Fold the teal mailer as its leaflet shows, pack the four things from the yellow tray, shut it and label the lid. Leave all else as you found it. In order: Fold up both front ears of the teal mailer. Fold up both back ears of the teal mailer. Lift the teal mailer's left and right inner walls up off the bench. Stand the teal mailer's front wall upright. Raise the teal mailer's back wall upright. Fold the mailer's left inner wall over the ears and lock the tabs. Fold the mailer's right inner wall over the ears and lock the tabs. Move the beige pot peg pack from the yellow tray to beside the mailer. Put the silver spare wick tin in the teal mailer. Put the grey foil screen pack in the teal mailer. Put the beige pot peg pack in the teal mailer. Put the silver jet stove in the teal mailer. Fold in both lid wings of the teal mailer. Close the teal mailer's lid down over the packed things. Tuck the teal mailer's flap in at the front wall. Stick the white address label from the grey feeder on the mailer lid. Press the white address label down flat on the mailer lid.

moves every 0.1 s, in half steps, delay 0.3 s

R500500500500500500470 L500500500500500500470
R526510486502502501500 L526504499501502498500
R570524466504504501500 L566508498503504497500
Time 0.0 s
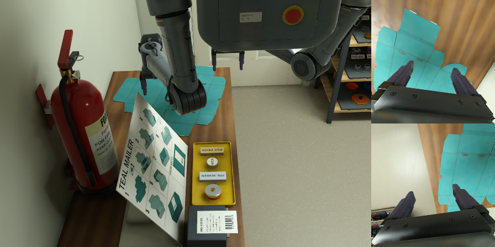C541 R523712584500600500400500503094e582665516 L454725567500600500400500503094e486667484

R601534449506504502500 L597512497505504498500
R604536448506506502500 L601512496505506498500
R599534451505506504500 L598510499506506496500
R601534451505506504500 L600510500506506494500
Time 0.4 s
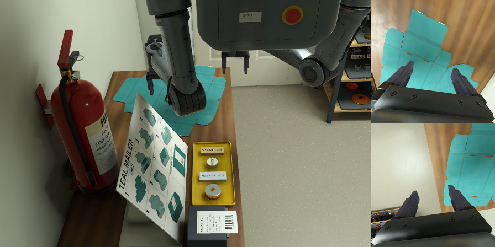C541 R533715579499600502400499505067e588667510 L463726567501600501400501505089e487667481

R603534450506504502500 L601512498506506494500
R601534451506504502500 L598512499506504496500
R595532454506506502500 L594510500506504496500
R588530457506506500500 L585508499504506495500
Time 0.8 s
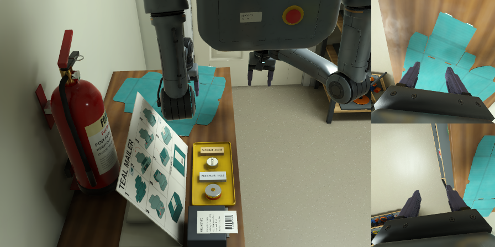C541 R555723568497600506400496509064e603669490 L485728567504600506400503509064e480666474

R567522467 L564506500503504497500
R539514480502502501500 L538504501503502499500
R515506493 L515502501
hold
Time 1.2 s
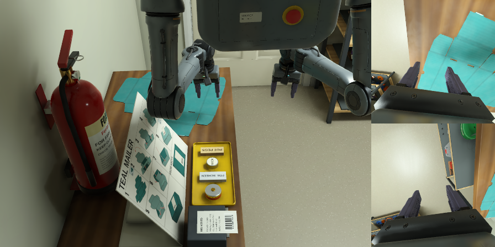C541 R576729558496599511401494512064e610665470 L505730566507599509401506513064e471666476

hold
L500500500
hold
hold
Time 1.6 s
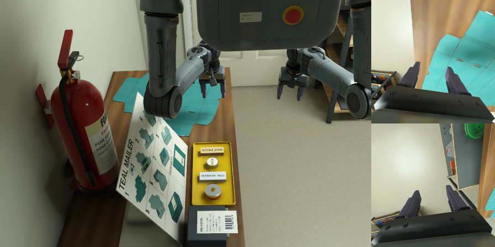C541 R579731557495599511401494513064e608663465 L508731566507599510401506513064e469667478

L500498500
R500488500e504488501 L500488500e504488499
R500472500e504472501 L500472500e504470499
R502458501e500460500 L502460501e503460499
R500456500e498458499 L499456502e500458500
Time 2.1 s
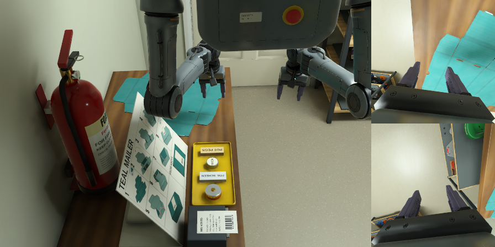C541 R579730557495599511401494513064e609663465 L508730566507599510401506514064e469667478

R498460499e500458500 L498458499e499458502
R500472500e502466501 L498470499e499466502
R500488500e500484500 L500488500e499484502
Re500498500 Le499498502
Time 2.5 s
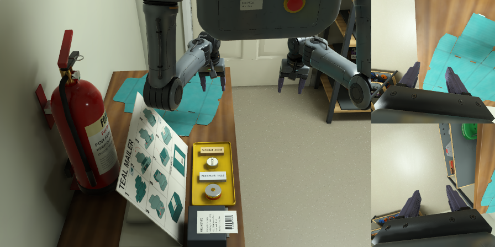C541 R579721557495599511401494513064e609656465 L508721566507599510401506514064e470659478

hold
hold
hold
hold
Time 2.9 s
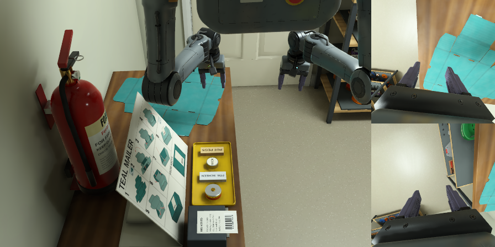C541 R579719557495599511401494513064e609651465 L508719566507599510401506514064e470655478

B501498504
B502495511
B504492519
B506488526
B508485533
B509483539
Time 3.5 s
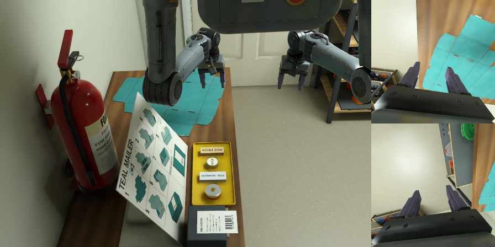C541 R579719558495599511401494512064e610651467 L508719566507599510401506512064e471655477

B511480546
B512477552
B513475557
B515473562
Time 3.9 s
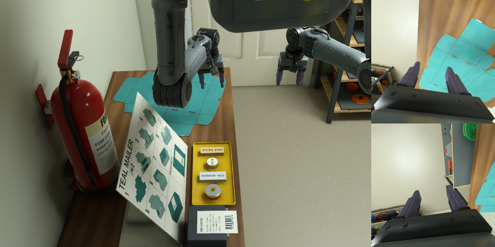C541 R578719564494599511400494502064e618651477 L507719566506599510400506502064e478655474

B517471567
B517469571
B518467575
B519466578
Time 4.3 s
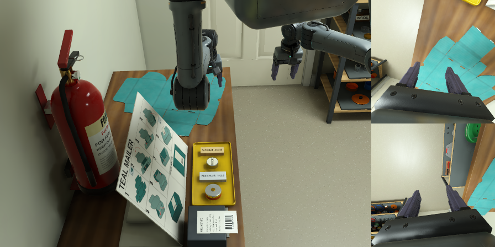C541 R575719576492599509401494485064e630651497 L505719565504599511401506485064e492655470

B520465580
B520465581
B520465582
B521464583
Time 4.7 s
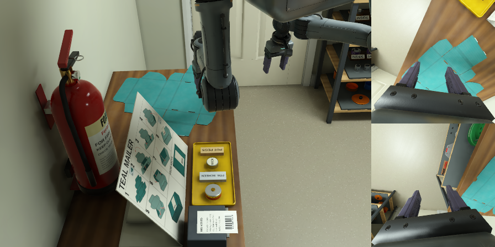C541 R568719590491599507407494463064e639651526 L502719564502599512407506463064e512655468

B521464583
B520465581
L498500499500500500500 B520466580
B519466578
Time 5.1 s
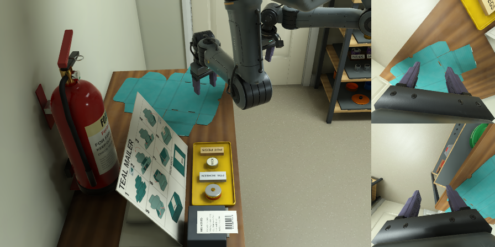C541 R557719604489599505420494441064e642651559 L499719562499599512419506441064e533655472

B518467575
B517469571
B516471567
B515473562
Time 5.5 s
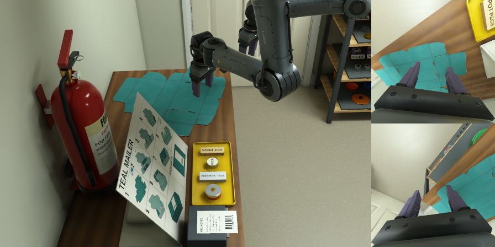C541 R543719614488599502437494423064e636651592 L497719559496599511436506423064e552655480

B514475558
B513477552
B511479546
B509482539
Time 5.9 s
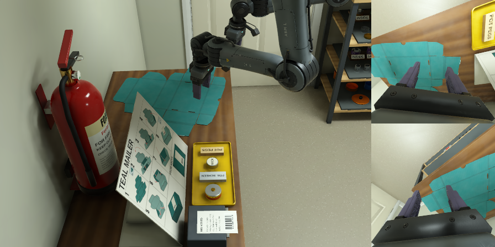C541 R529719620488599499454494411064e625651617 L496719557493599510454506412064e566655491

B507486533
B506489526
L501500498 B504492519
B502495512
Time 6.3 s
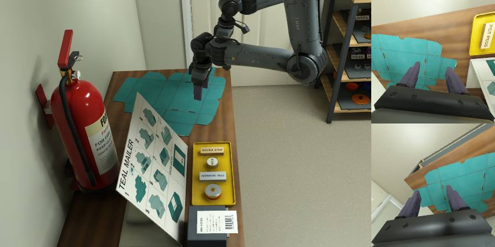C541 R519719623488599498467494406064e615651634 L496719555492599509467506406064e575655500

hold
hold
hold
hold
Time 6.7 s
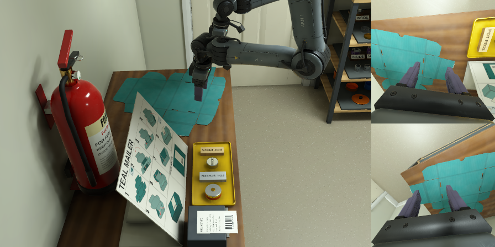C541 R515719623488599497473494404064e610651640 L496719554491599509473506404064e578655504

R501546503499500496500 L501546503499500496500
R502594505497500490500 L503594503497500490500
R502610505496498488500 L504610506496500488500
R503606503498498489500 L502606505498500489500
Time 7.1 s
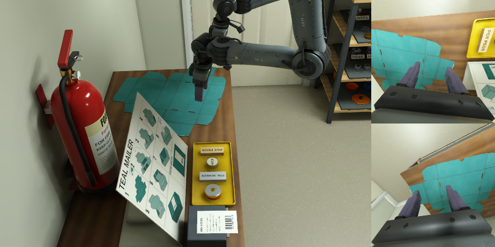C541 R515719623488599497473494404064e610651640 L496719554492599509473506404064e578655503

R502594505498500493500 L503594503498500493500
R501576503499500497500 L503576503499500496500
R502548501 L502548501
R500522500500500500500 L498522499
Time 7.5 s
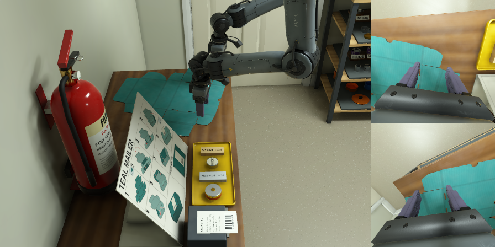C541 R515741624497600495474494404064e602654636 L496741555500600506473506404064e570657508

R500508500
L501502498
hold
hold
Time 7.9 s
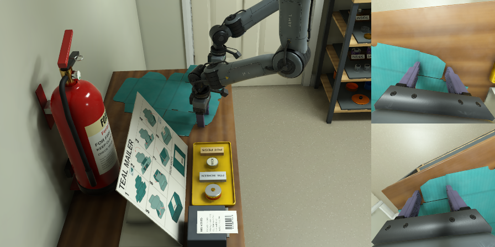C541 R516752624498600494474494404064e596656636 L497753555502600506473506404064e565657511

R500504500 L501504498
R500506500 L501508498
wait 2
R497504497 L502504505
R495502492 L504502512
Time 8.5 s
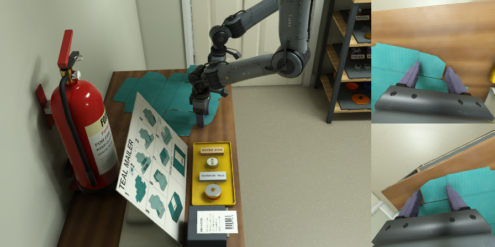C541 R516753624498600495473494404064e596656636 L496753555502600506473506404064e565657510

R493500489 L505502517
R494500487 L505500517
R498498495505498498500 L504498512496500501500
R497496497512496496500 L506496513489500502500
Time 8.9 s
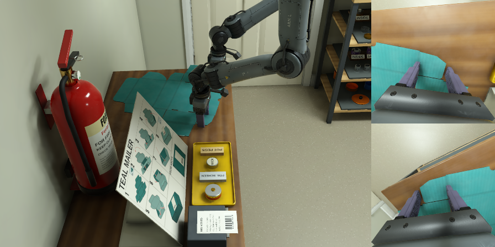C541 R515753623499600495473495404064e596656637 L497753556501600505474505404065e565657510

R486494503518488496500 L515494516482490504500
R480492510520480497500 L527492520479482505500
R485482505513486498500 L523484523488486504500
R495472492503494499500 L513472522
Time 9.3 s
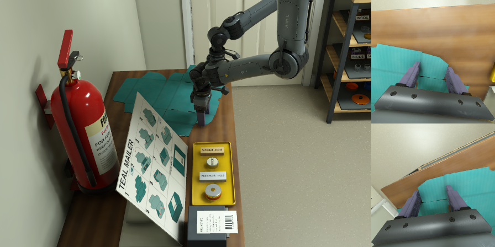C541 R515752623500600500474501403065e593656639 L497752557500600499474499403065e562657509

R497470478 L507466522
R497472478 L504470518504500499500
R502486501490500503500 L501486498510500497500
R506504525484500503500 L497504473514500497500
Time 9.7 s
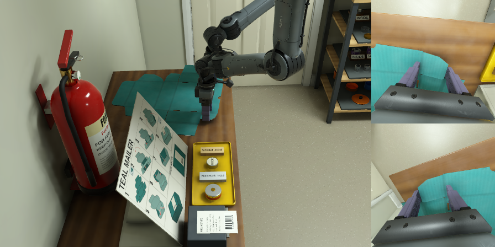C541 R512749625502599512483512402065e588656646 L501749560498599488484488402065e559657507

R508532526482500502500 L497530473518500496500
R502548507480500503500 L497546490520500497500
R498534493484500503500 L502534507515500499500
R499508485492500504500 L503510516508500501500
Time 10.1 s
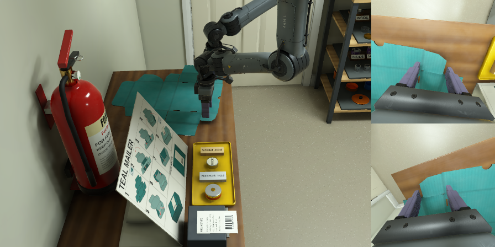C541 R512746626501600506483506402064e592656644 L501746558499600494484494402064e564657506

R498488487497500503500 L503488514506500502500
R498476489496500505500 L502476511506500502500
R496470482493500508500 L504470518509500505500
R496468475492500510500 L504466525510500508500
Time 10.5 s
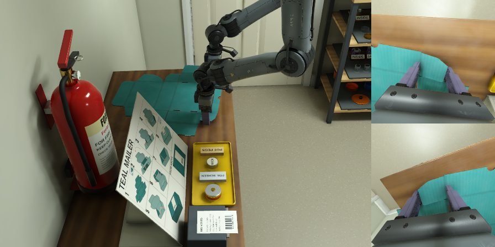C541 R512752626499600495483495402064e593656637 L501752559501600505484505401064e568657512

R496470469489500513500 L506468532516502510500
R495472462484500515500 L508472537520500509500
R494476457479500516500 L510476542523500506500
R494480457480500514478 L508478541525500507478
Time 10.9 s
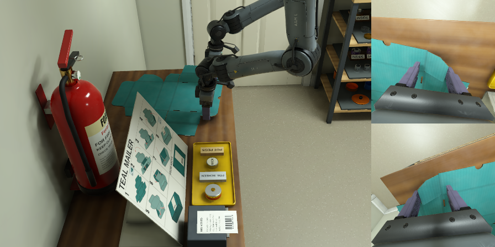C541 R512747624495600492483491402065e598655634 L501747561498600509484508402065e573656510

R496488469481498512500 L506488532523500506500
R497498478483498513500 L505498521521500506500
R494506475484500509500 L503506527518500502500
R493512466486500503500 L507512534513502498500
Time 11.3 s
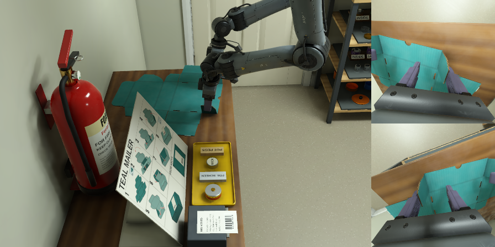C541 R510741615483596479485476404064e603654625 L503741570491596526483524405064e582654515

R491518465 L504518536507502498500
R494526468 L503524533
R498530476 L504528525
R497528484 L503528516
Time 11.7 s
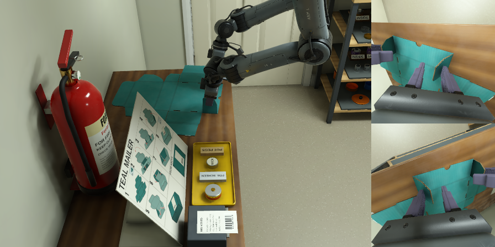C541 R509741609477592467488464408042e601653619 L504742576490592538481536409042e584653521

R499522491 L501522509
R499514496 L501514504
L501508503
R501498498 L502498501
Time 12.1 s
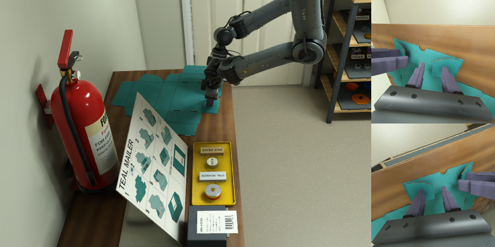C541 R508747603477591467488463408042e599654620 L505747581490591539481537409042e580654523

R499460502503500499500 L501460498497498501500
R497420508507500498522 L495420492493498502522
R480414525511502498500 L473416482489500502500
R457434544514502497500 L444434473485500501500
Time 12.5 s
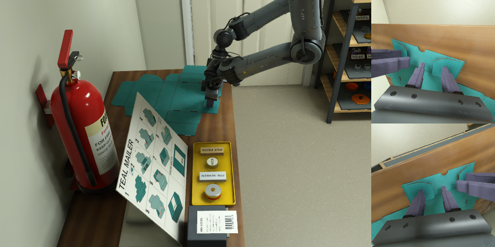C541 R508748603477592467488464408042e599654620 L505748581490592539481536409042e580654523

R430464560515500495500 L413464469484500498500
R417494566513500492500 L402494467484500496500
R413514564514500490500 L397514467484500496500
R414524561514500490500 L398524470484498496500
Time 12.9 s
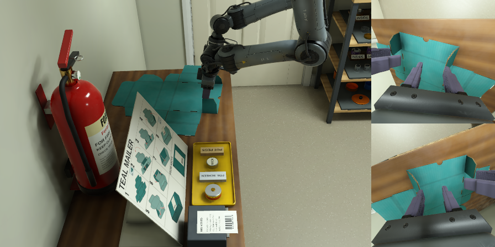C541 R504732608479594475486472405052e601653620 L499732578488594531482528406060e581654519

R415532559513500492500 L401532475484498496500
R416534555513500492500 L403536475486500497500
R420532550511502493500 L408534477486500497500
R431528543508502495500 L420528480488500498500
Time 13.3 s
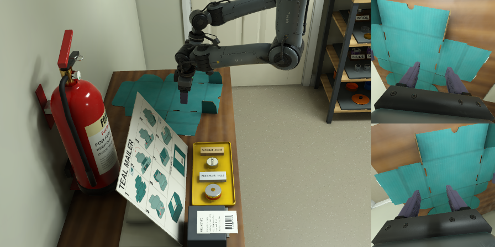C541 R485734622485598485485483403064e580657629 L477734571491598519483518403064e560657522

R455520531508500496500 L447518487492500497500
R477512517505500498500 L473510492496500499500
R494506504 L492506497
hold
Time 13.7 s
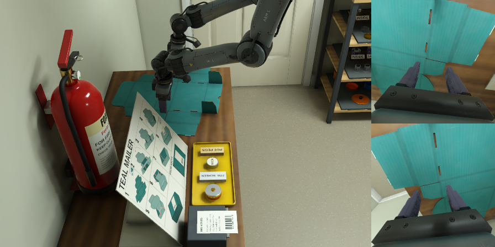C541 R468741633491599493484492402064e558655637 L457741566493599509483508402064e537654525

R500500500
hold
R500504500501500498500 L500504500498500499500
R496526501499500491500 L496526501498500493500
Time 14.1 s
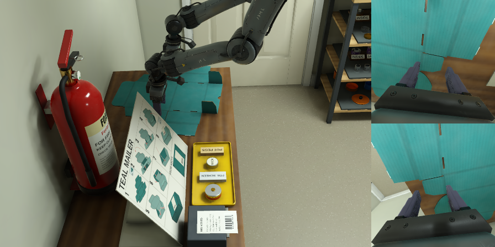C541 R465743635492600495484494402064e553654638 L453743565494600508483506402064e532653526

R493548502498498487500 L493548502498500487500
R491544501 L492544504
R498532499499500497500 L501532504499500496500
R505520493 L507520505
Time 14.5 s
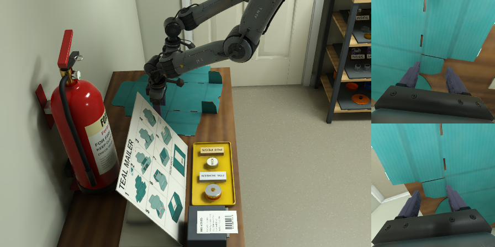C541 R465747636496600495483494402064e549652638 L453747565498600507483506402064e529651527

R497506490 L501504509
R496502488 L502502513
R497500486 L502502511500500500500
R499498491504500499500 L503500510496500501500
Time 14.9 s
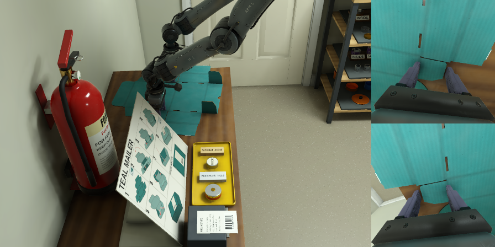C541 R464753635499600495483495402065e540648638 L453753566501600506484506401065e519646531

R499496491511498498500 L503496510489502502500
R499494491520498497500 L503494510482502504500
R499492491522500497500 L502492511477500504500
R498482487513500498500 L502482513
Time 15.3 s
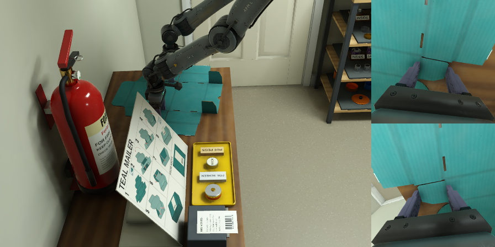C541 R464753634500600498483498401065e540648638 L453753567501600502484502401065e519646532

R497472484 L503472516
R497468478 L506468519
R499472480496500501500 L506472519
R501486503491498501500 L501486498509502499500
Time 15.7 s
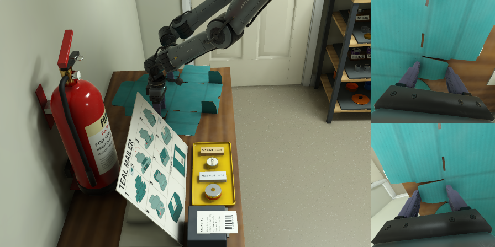C541 R463749634502599512483512402065e539648636 L452750567498599488484488402065e518644536

R505504527486498503500 L497504473514502497500
R505530527482500504500 L496530471518500496500
R501546509480500503500 L497546490520500497500
R497534490484500503500 L499534508515500499500
